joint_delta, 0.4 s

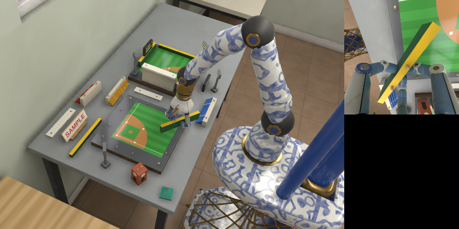R joints 0 24 -1 127 4 31 29, 409 3 912, -3 3 -100, 84 -55 -4, 14, tips 0 -18 132, 10 8 130, -10 9 130. Torso joints 577. Base. Camera 157 851 1934, 22 -63 -74, -89 -44 12

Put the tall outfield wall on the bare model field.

R480573405358558558718487t500505497i499496498m501496498
